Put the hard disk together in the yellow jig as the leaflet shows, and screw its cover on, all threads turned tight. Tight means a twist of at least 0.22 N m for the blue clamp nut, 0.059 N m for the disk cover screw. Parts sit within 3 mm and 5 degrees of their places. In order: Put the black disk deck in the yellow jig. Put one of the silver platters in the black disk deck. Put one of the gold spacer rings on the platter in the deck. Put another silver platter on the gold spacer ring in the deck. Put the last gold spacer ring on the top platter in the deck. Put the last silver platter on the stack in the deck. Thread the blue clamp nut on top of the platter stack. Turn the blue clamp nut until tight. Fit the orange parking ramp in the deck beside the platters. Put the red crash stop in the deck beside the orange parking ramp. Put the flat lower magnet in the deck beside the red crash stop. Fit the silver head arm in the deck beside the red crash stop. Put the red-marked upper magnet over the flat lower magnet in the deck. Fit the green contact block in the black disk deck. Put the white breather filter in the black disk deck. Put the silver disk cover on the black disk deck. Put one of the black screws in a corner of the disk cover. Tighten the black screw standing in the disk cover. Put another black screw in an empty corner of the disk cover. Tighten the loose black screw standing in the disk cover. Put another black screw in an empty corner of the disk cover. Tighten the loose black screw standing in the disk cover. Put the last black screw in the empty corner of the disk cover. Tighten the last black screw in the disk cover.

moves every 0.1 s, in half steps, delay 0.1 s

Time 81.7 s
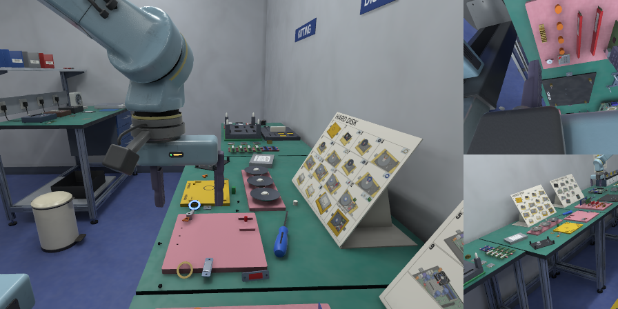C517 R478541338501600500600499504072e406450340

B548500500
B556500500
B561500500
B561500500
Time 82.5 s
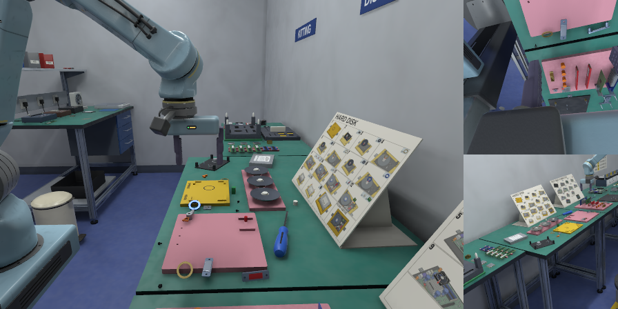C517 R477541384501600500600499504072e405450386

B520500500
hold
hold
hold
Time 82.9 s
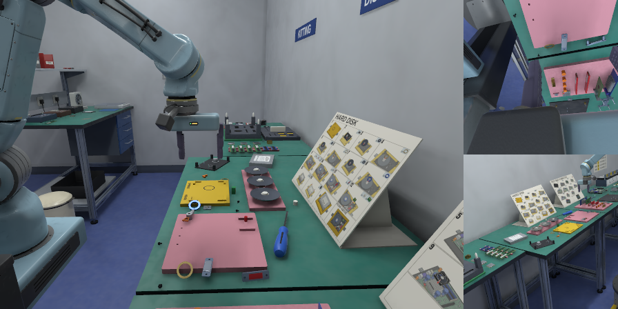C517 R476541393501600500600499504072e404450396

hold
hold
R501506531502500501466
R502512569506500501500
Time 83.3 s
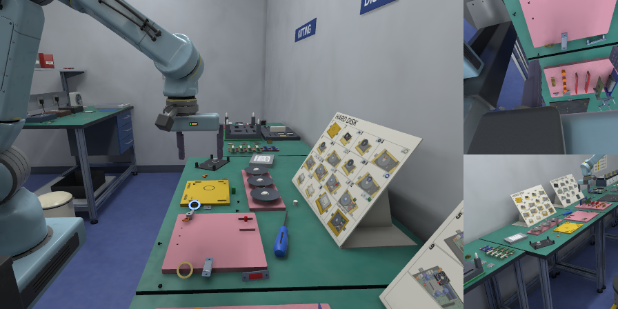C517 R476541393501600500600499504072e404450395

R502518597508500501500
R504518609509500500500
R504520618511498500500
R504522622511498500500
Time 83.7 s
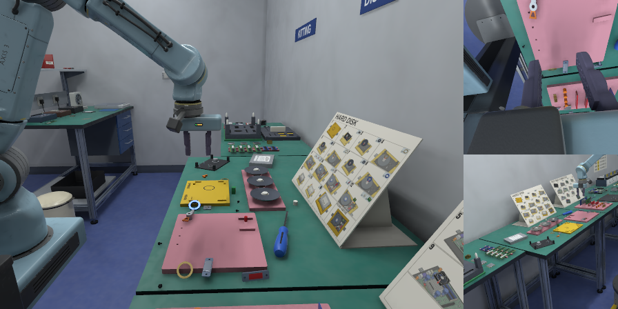C517 R477545415500600506600500504038e407452400

R504522622511500500500
R504520624511500500500
R504520622511500500500
R504522622511500500500
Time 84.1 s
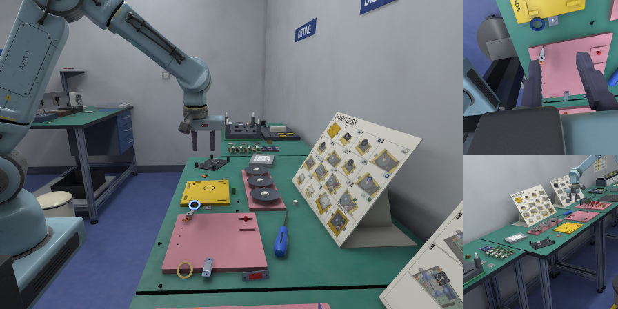C517 R478549442499599513600500505038e412455410

R503524620511500500500
R505526621511500500500
R506530619511498500500
R505534616511498500500
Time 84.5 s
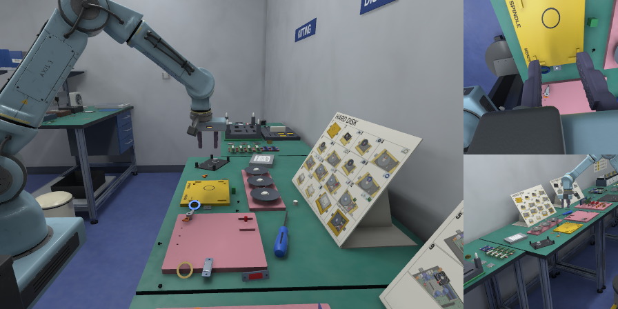C517 R478555469499598521600500505038e418462421

R505540616511500500500
R505542616511502500500
R506542614512500499500
R505544616512500499500
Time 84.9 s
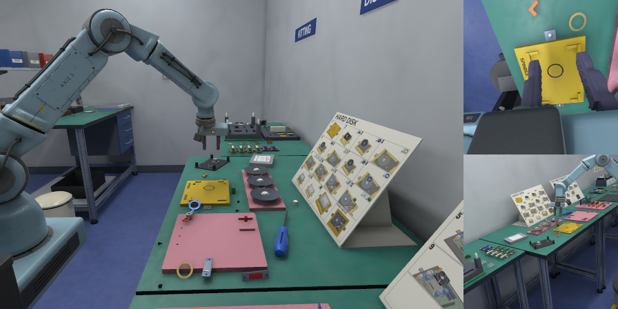C517 R479563494498596528600500506038e424472434

R506544614511500500500
R508544615511500500500
R508542615511500500500
R508542613512500499500
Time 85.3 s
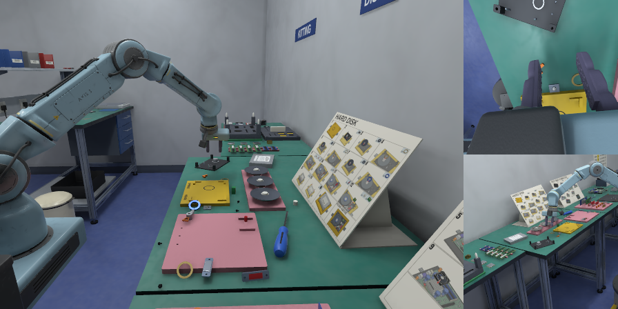C517 R480573519497594535600500506038e429487448

R509544607512500499500
R508544595509500500500
R506540570506500501500
R506534544504502500500
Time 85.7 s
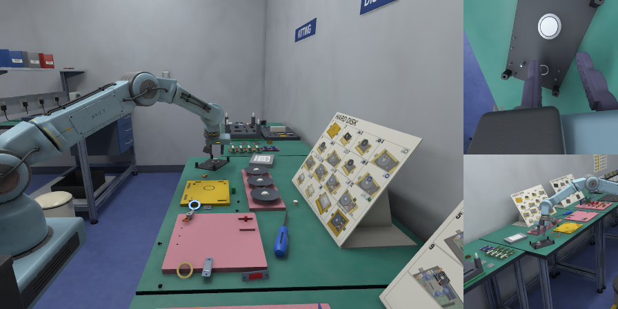C517 R480582542497591541600500507038e432507460

R506518520
hold
hold
hold
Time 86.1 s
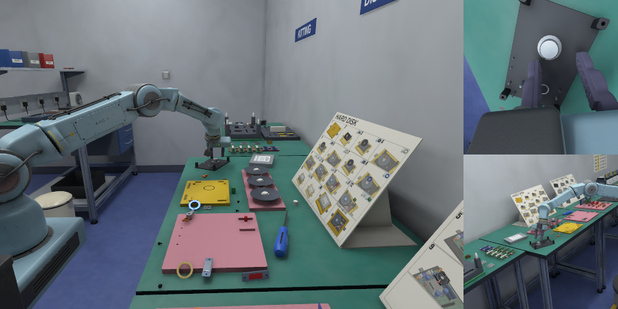C517 R481586546497591542600500506038e433516464

hold
hold
hold
R503500499
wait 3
R496514509498498499493
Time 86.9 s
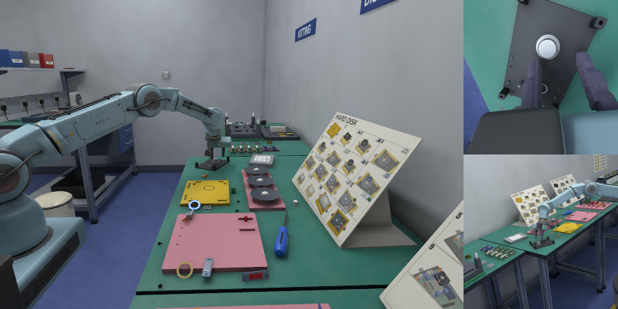C517 R481586546497591542600500506038e433516464

R493528516
R493532516
R500522511501500498496
R502514505
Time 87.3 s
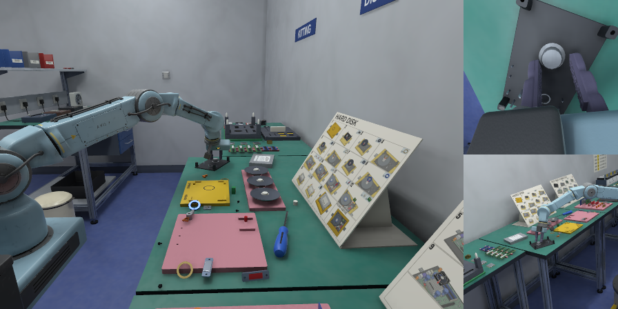C517 R480590548497591541600500507031e432521466

R503504503
hold
hold
R500502500500500500473
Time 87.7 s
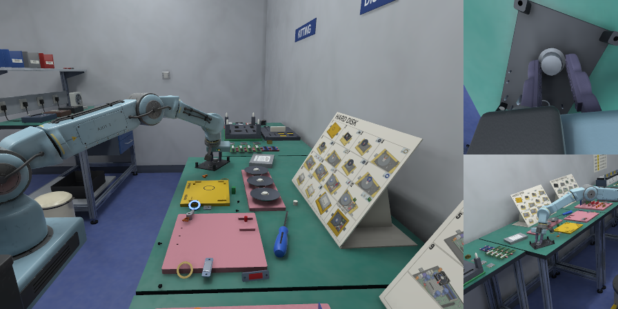C517 R480592549498591542600499508027e433523466

hold
hold
hold
hold
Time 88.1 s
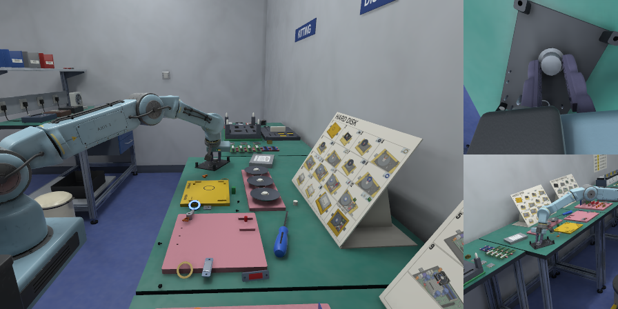C517 R480592549498591542600499508023e433523466

hold
R500486496
R500472489
R501454483500498500500
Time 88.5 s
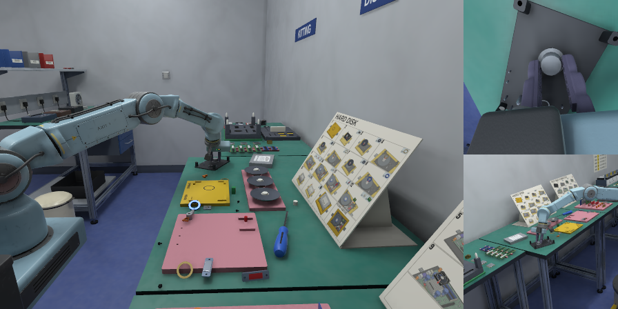C517 R480591548498591541600499507023e433522466

R501448474
R500448452500494500500
R499450425498488499500
R498456401498482499500e505406441
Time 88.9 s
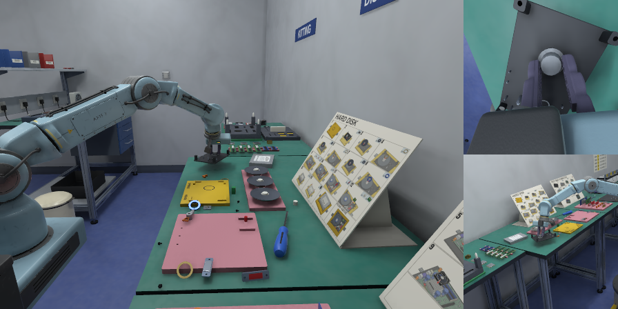C517 R481582542497591541600499510023e432510461

R498468387498478499500
R499476379498476499500
R498482377499476502500
R499492375499476502500
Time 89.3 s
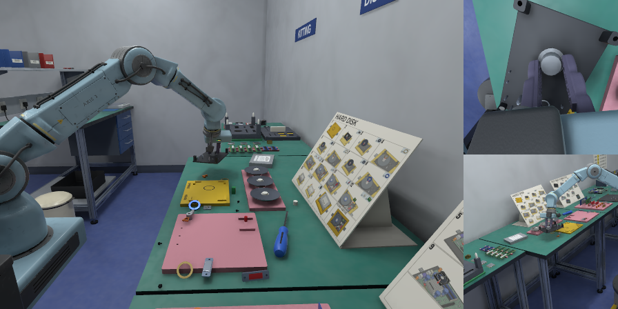C517 R481574515491591539596499526023e434491446

R501504376500476500500
R500516377500476500500
R500522377500476500500
R499526390501480503500
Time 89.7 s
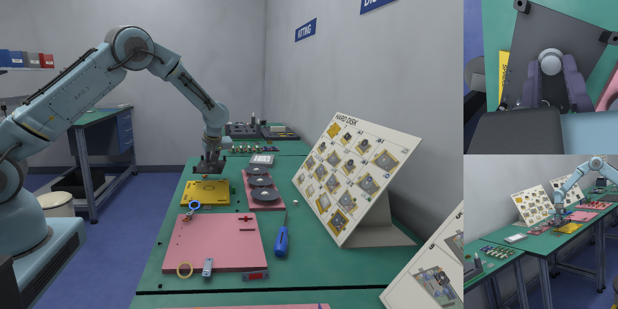C517 R481576488483591537591499543023e439481428

R499532403501484503500
R502532431500488500500
R502528457
R500518480500498500500
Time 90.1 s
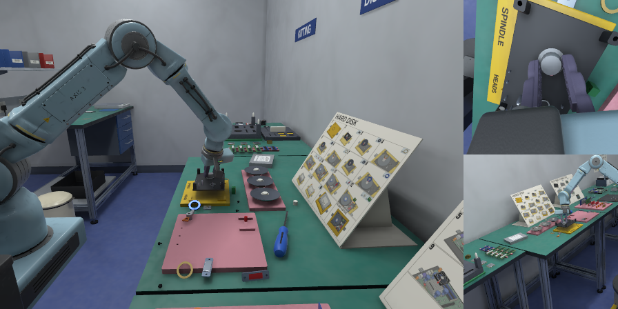C517 R481582470479591536585499552023e444480416

hold
hold
hold
R498504499
R496510500
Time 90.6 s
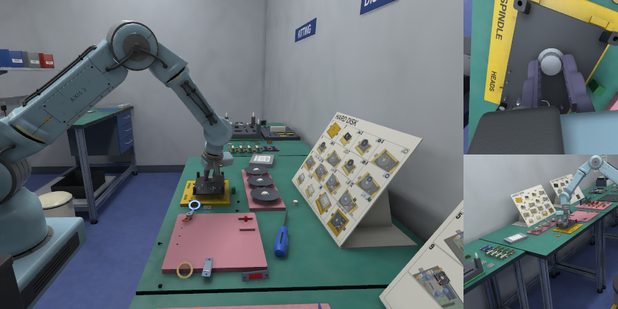C517 R481584469479591536585500553023e446481414

R495514502
R497512501
R500508500
R500502500
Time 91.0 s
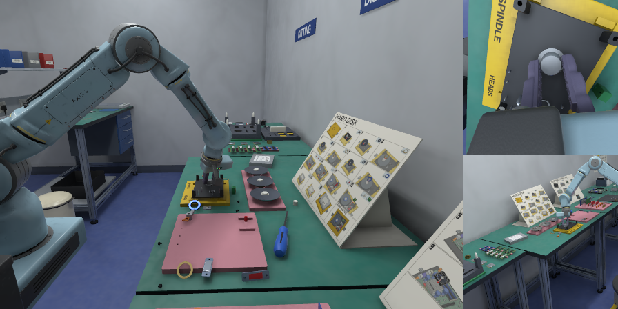C517 R480587469478591536585500553023e447482415

hold
hold
R500498500500498500500
hold
R500502500
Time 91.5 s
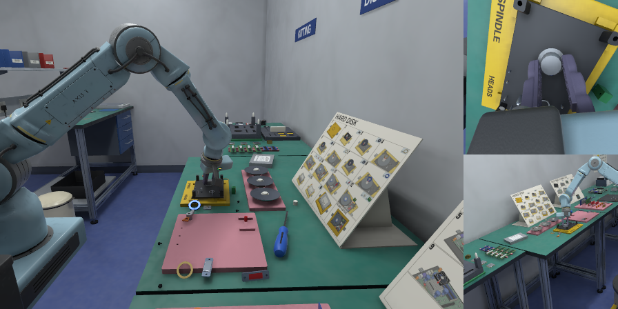C517 R480587469478591536585500553023e447482415

R500506500e498502510
R500508500e498502510
R497508501e502504505
Re503502499
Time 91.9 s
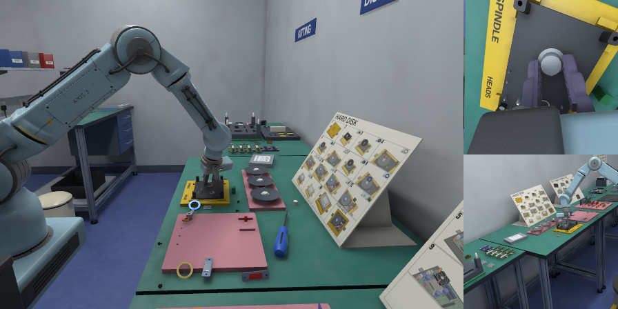C517 R480589469478591535585500553023e447483416

hold
R500498500
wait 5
R499500497500500500510
R499500497500500500505
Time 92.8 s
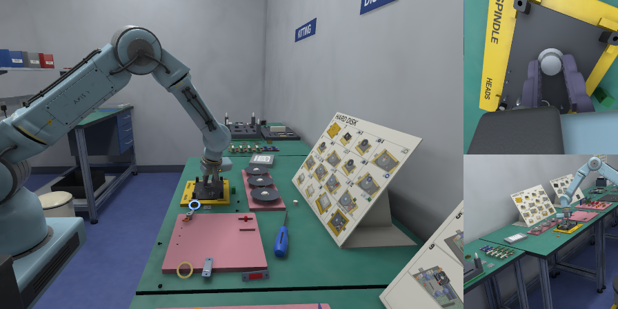C517 R480589469478591535585500553023e447483416

hold
hold
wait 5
R497502501
hold
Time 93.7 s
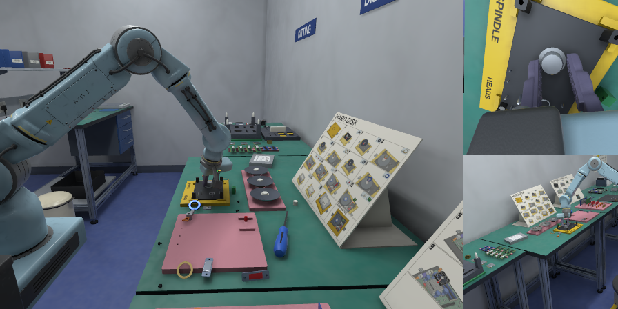C517 R480589469478591535585500553028e447483416

hold
hold
R504484495
R509470489499502497492
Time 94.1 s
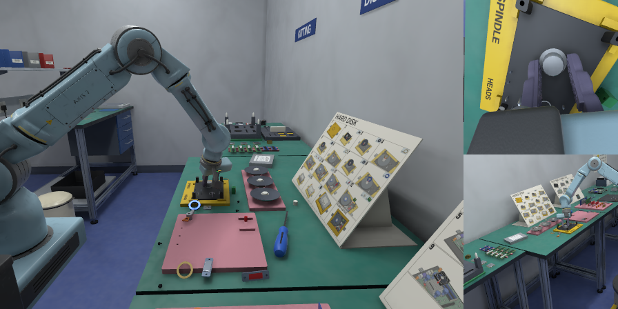C517 R479589469478591535585500553028e447483416

R516466483497504492500
R523472482497508483500
R537476477496514470500
R546478470495520458500
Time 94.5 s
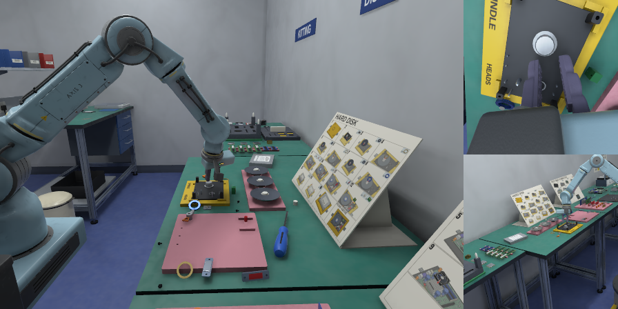C517 R484582465489593535587492549020e443478414

R551480468495522452500
R555482465495524447500
R558486464499526445500
R555490465500524445500
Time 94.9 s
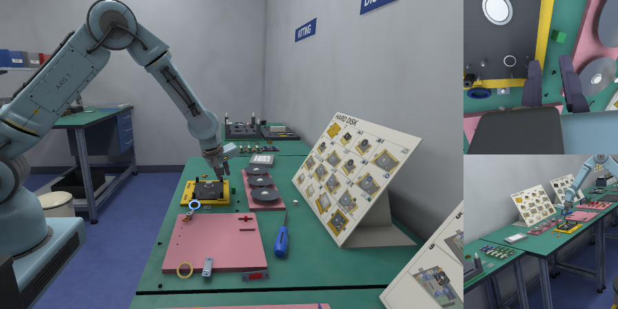C517 R495578458528591530585462535020e435471414

R552494466501522448500
R550500467503522449500e511512509
R550504467505522450500e517524525
R550506467506520448500e517534545
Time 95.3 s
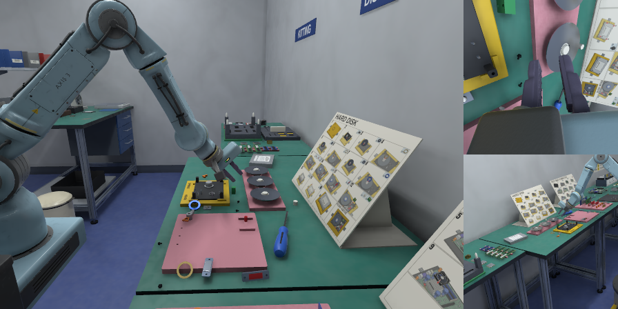C517 R507577451565572524569431521020e435471415

R544506469507516450500e522540549
R537504475508512458500
R528502482505510469500
R513502490502506486500
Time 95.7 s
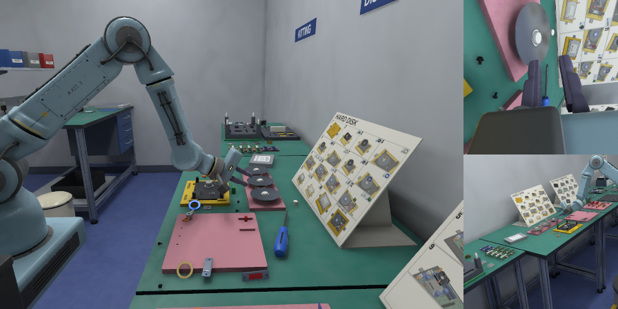C517 R515577445587546519545411510020e440478423

hold
hold
hold
hold
R496520500
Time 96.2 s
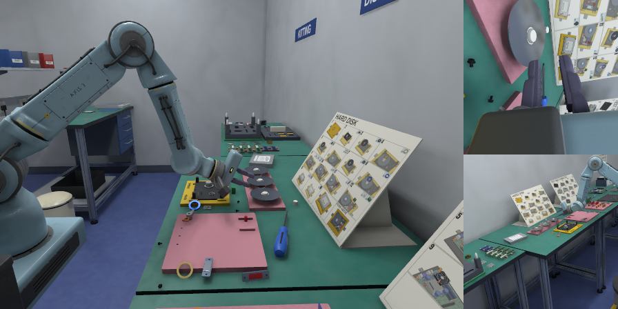C517 R516577444589542518541409509020e441480424

R491538500501500498497
R493546501
R496540500500500500500
R503526499
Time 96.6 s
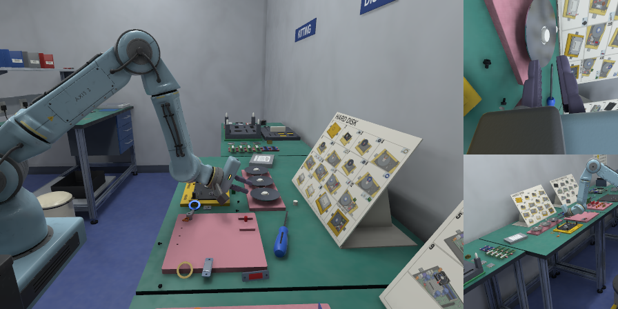C517 R515584444589542518541409509017e444485426

R506512501
R510506502
R514506504500500500497
R514504502
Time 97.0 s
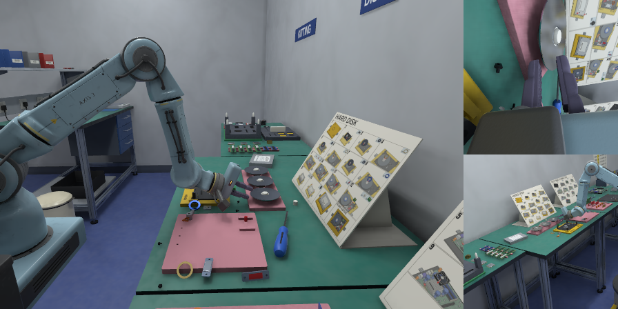C517 R516588445589542518541409509017e446489427

R513502501e508504493
R508500501
hold
hold
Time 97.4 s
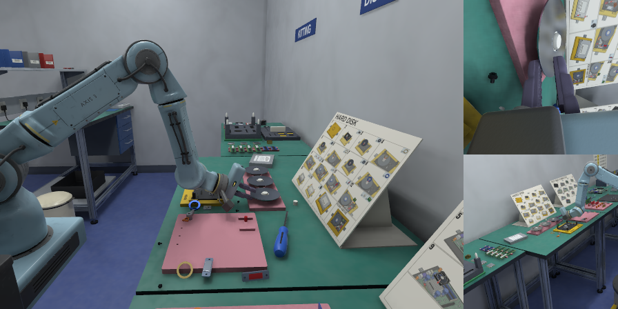C517 R519588445589542518541409509014e448490427

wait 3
R500500500500500500494
R500498500500500500486
R500492500
R502486501
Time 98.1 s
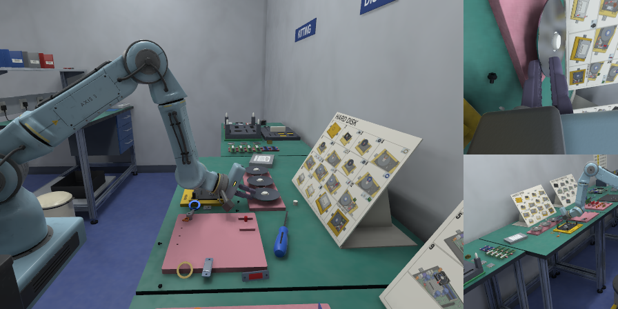C517 R519588445589542518541409509004e448490427

R502484501
R504484500
R504486500
R504484502
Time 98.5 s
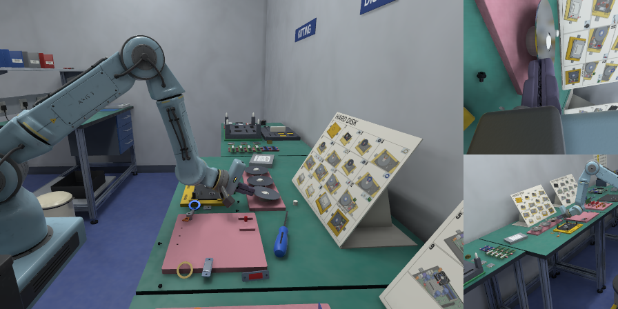C517 R519584445589541518540409509001e446487426

R504476502
R504470502
R502478501
R502492501
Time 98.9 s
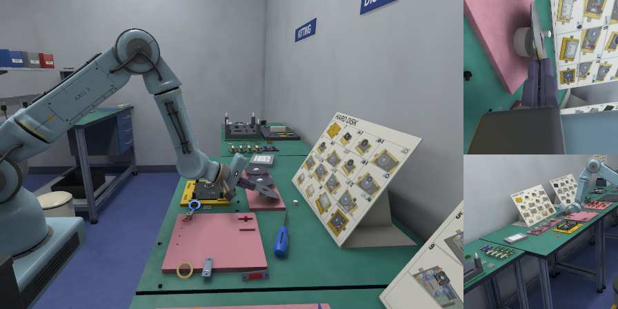C517 R520580445589542518541409509000e443483425

hold
hold
R469490515500502496500
R437480533500506489500e464484536
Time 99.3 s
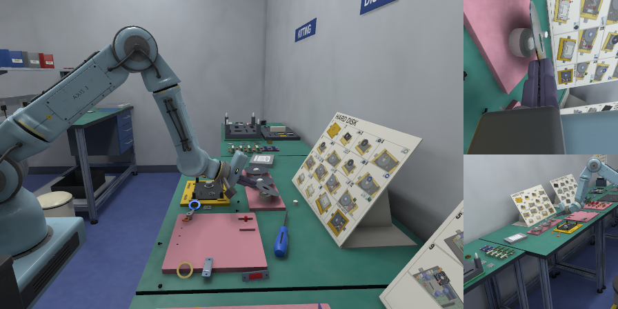C517 R520578446589542518541409509000e443483425

R413472549501512483500e449484556
R399474555502514481500e438492571
R390486560501512478500e436506585
R391502558501512478500e437524592
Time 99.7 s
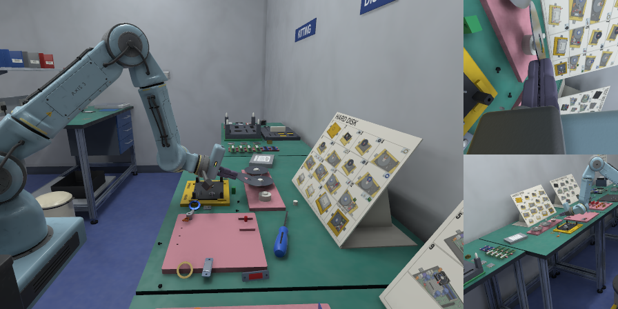C517 R503573455594532513531405505000e432479436

R393518557501512478500e437542601
R399528554503512479500e437554601
R422532542503508484500e448554582
R448532529500504489500
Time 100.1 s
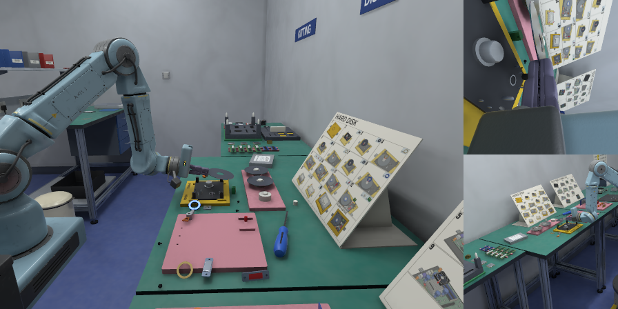C517 R480576467598517505517401502000e419487456

R474520515500502496500
hold
hold
hold
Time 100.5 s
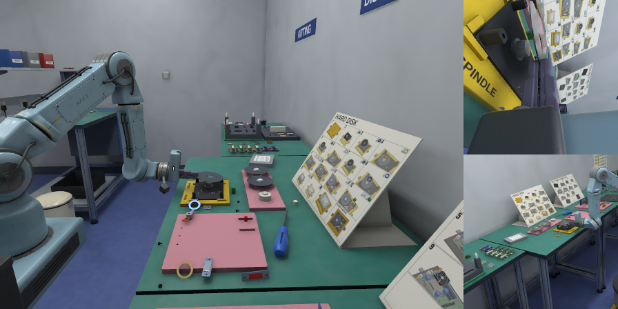C517 R473580471599512503512401501000e413493464

R500508500
R500514500
R499518502498502499500
R499516502
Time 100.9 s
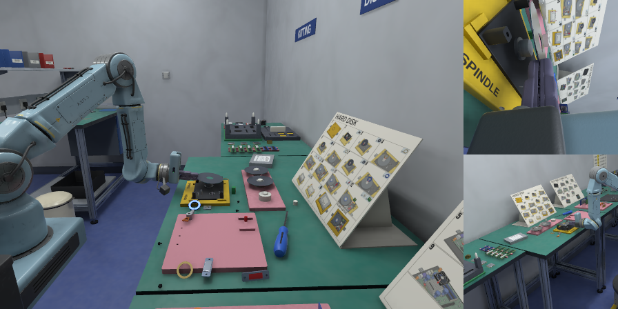C517 R473582471599512503512401501000e414494464

R500510500
hold
R500500500
hold
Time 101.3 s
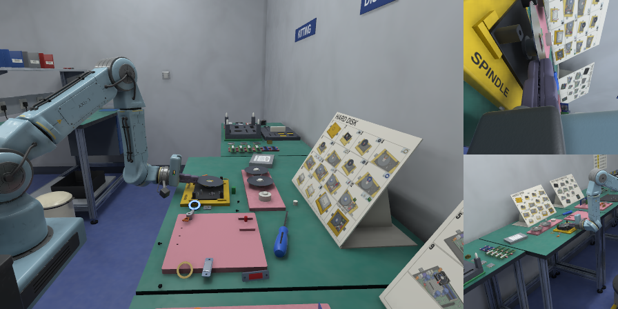C517 R473584471599512503512401502000e414497466

hold
R500504500
R500508500
R500512500
R500512500
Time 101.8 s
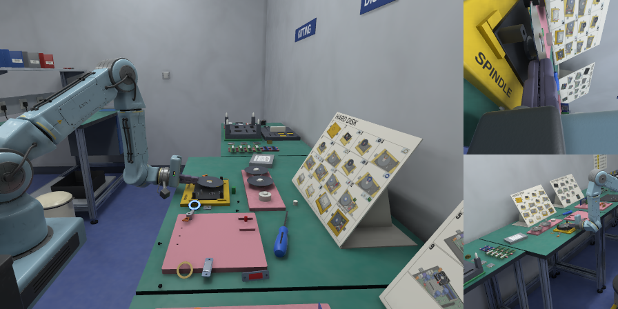C517 R473585471599511503511401502000e414498466

R500514500
R500512500501500503500
R500510500
hold
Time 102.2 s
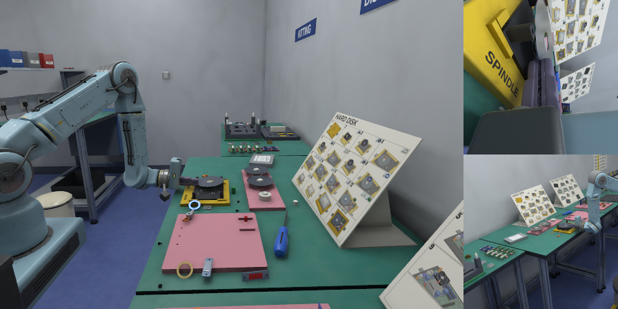C517 R473587471599511503511401501001e413500468

R500500500500500500500
R500498500
hold
hold
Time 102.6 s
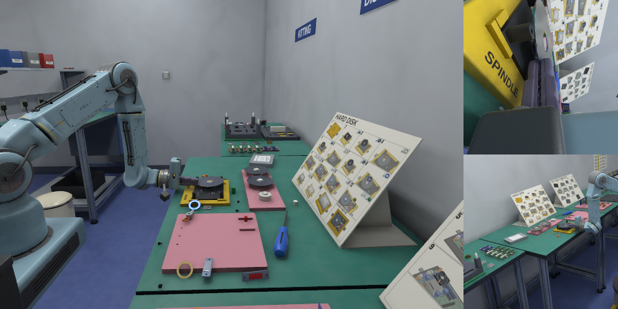C517 R473586471600510503510400501001e413500468

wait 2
R500506500500500504500
R500508500
R500508500
hold
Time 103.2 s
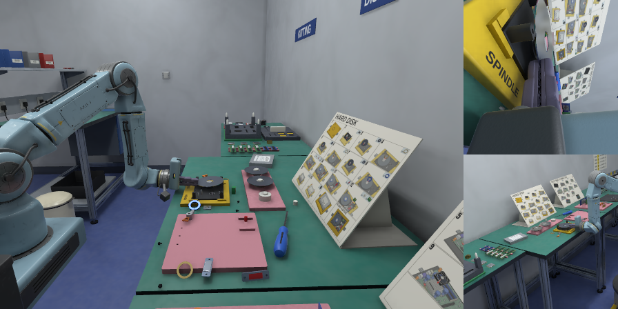C517 R473587471599510503510401501001e413500468

hold
hold
R500498500
R500492500500500504500
